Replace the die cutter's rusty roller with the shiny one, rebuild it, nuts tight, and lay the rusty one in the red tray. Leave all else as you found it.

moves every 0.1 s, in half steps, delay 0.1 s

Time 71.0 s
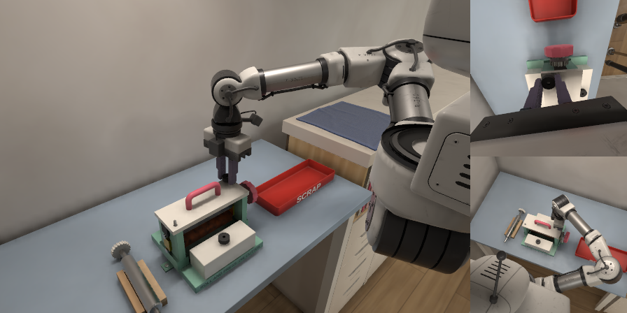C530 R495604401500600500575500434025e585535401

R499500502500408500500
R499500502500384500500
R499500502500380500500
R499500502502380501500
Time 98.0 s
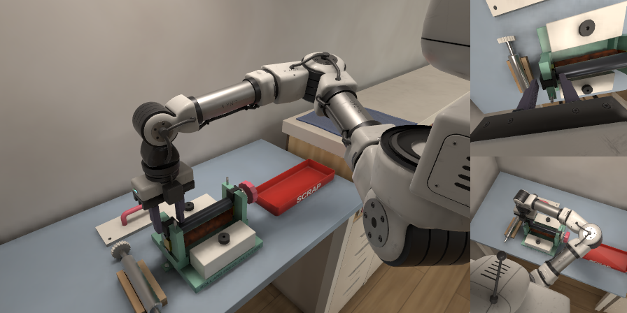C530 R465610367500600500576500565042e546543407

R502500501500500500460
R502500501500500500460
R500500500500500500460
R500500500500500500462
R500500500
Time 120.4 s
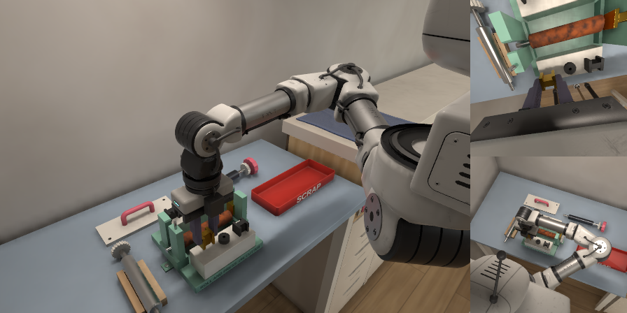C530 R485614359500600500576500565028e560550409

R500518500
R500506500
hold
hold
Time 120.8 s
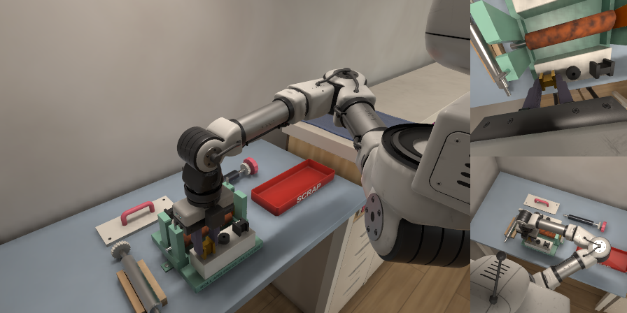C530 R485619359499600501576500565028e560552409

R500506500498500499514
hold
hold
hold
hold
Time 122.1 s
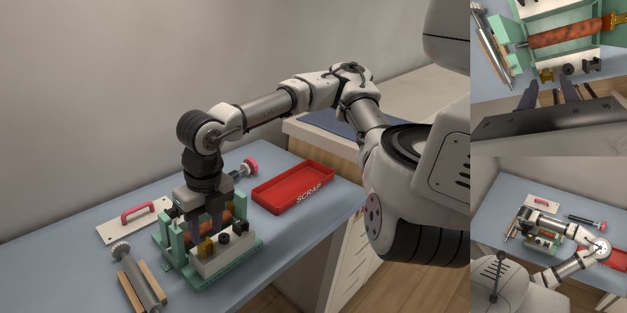C530 R485609361500600500576500565042e561548409

R527450571
R535474587
R539492595
R540504597
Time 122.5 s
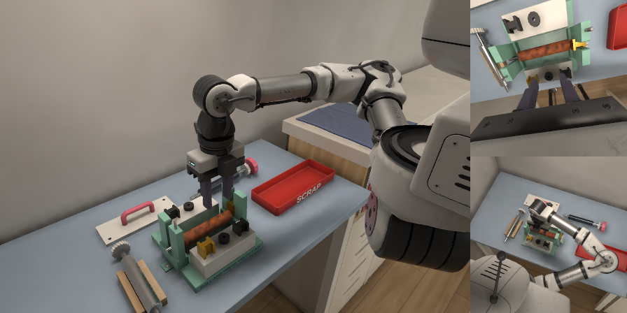C530 R492600377500600500576500565042e575547407

R538512590
R529528569503500500500
R518546548
R508562525
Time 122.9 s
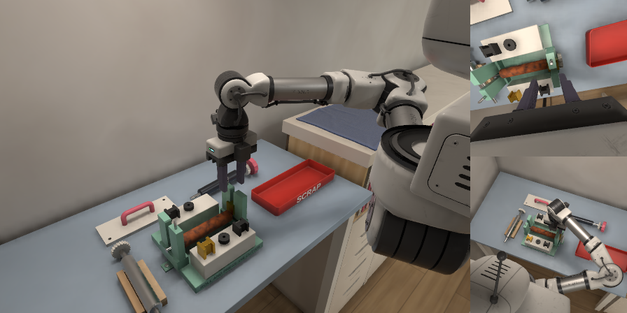C530 R499605394500600500576500565042e588551404

R504570508e505540504
R500564500
R500550500
R500530500
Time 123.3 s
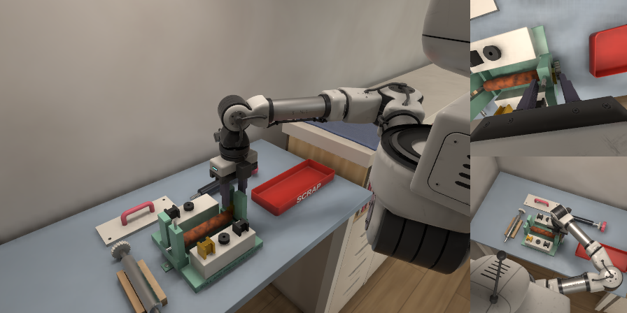C530 R500618396500600500576500565042e590559404

R501512498
R500502500
R500500500
hold
hold
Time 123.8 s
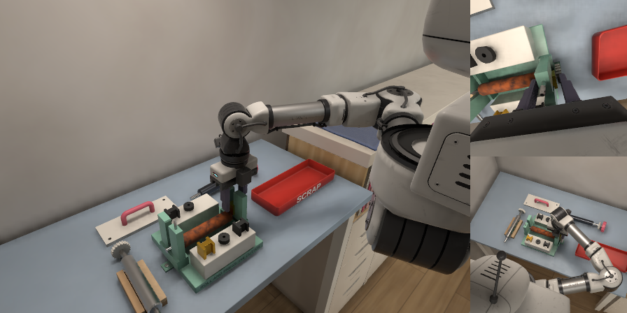C530 R500621396500600500576500565042e590560405

hold
R499500502501500498460
R499500502501500498460
R500500500500500500460
hold
R500500500500500500463
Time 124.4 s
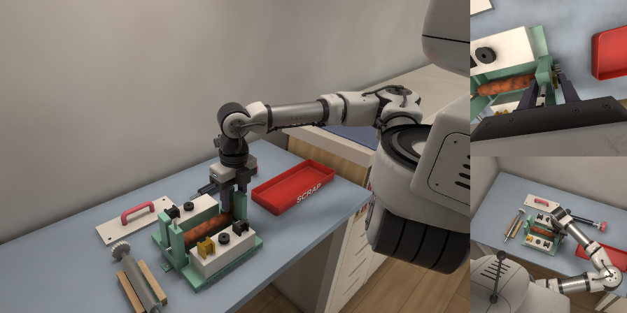C530 R500621396501600501576499565037e589560405

hold
hold
hold
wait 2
R500476500
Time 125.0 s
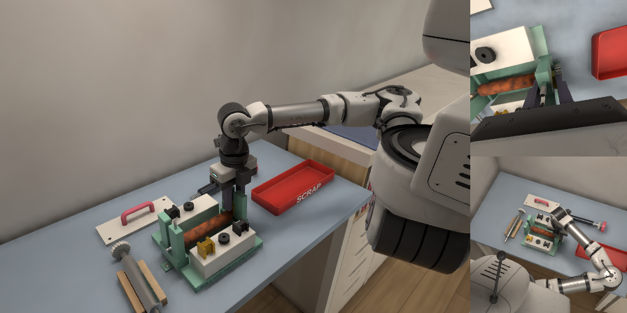C530 R500621396501600501576499565028e589560405

R500452500
R500430500
R499422502
R499418502
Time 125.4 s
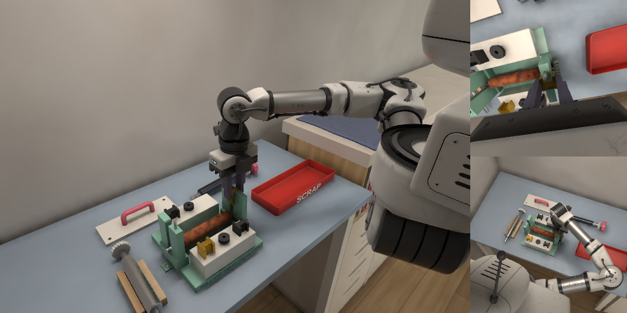C530 R500610396501600501576499565028e589556404

R499422502
R486438504
R468460510
R438488522
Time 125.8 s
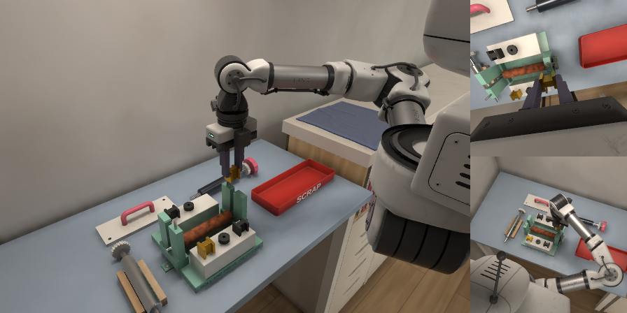C530 R498595397500600501576499565028e588548403

R419512530e421512524
R425538526e428526522
R445558520e449532515
R470572512e474534510
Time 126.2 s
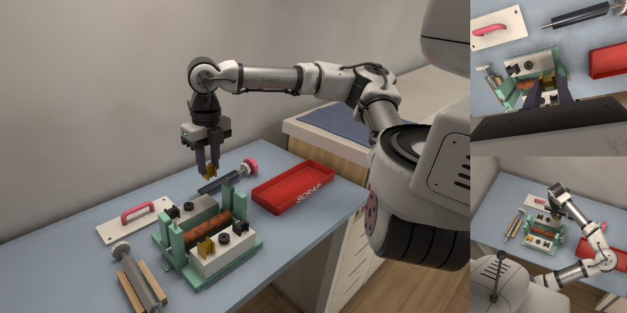C530 R483599402501600500576499565028e573549407

R487578503e492536507
R497574500499500502500
R500564500
R501542498
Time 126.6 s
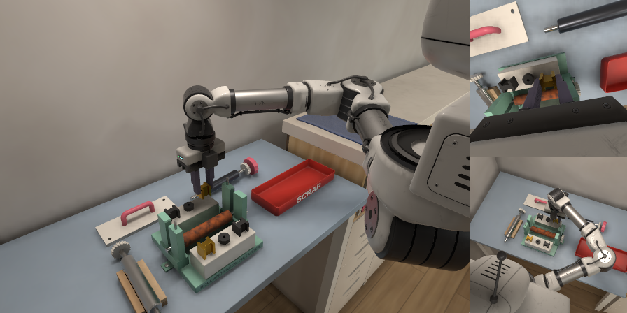C530 R480615403500600500576500565028e570556409

R501520498
R500508500
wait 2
R500508500500500500514
hold
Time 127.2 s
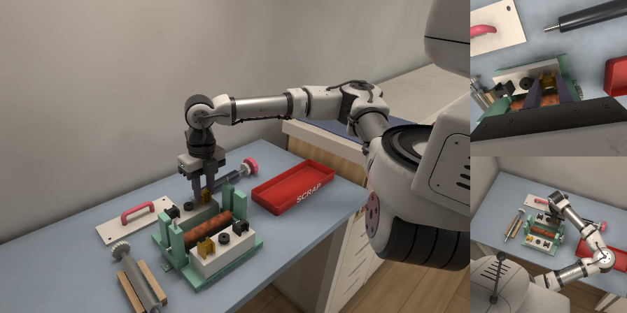C530 R480619403500600500576500565028e570559409

hold
hold
hold
hold
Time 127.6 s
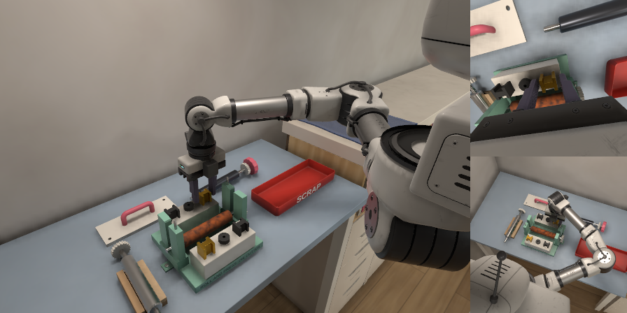C530 R480620403500600500576500565042e570559409

hold
hold
R501480498498498499500
R501458498500494500504
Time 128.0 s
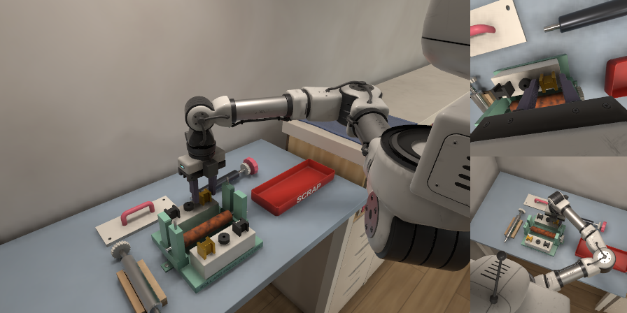C530 R480620403500600500576500565042e570559409

R502448494501484498500
R504452485500468500500
R504470475500444500500
R508492468500424500500
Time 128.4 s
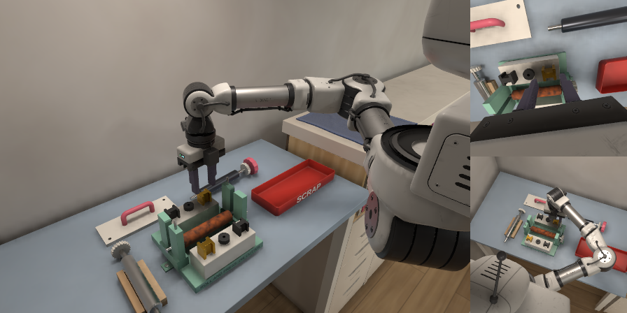C530 R481610401500600500567500574046e570554409

R509508461500412500500
R510514459500406500500
R510514459500404500500e503524503
R510516459500404500500e500528503
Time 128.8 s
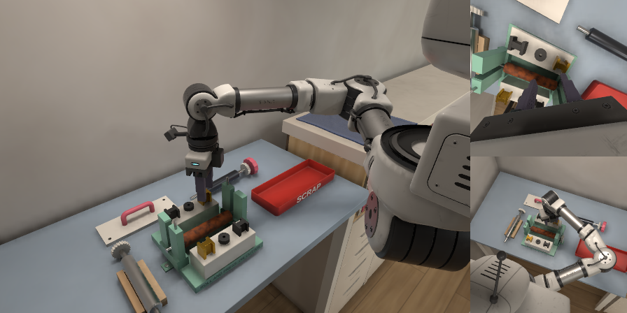C530 R482610394500600500512499599046e571556409

R510526462500412500500
R508538465500422500500
R506554474500444500500
R503564484500464500500
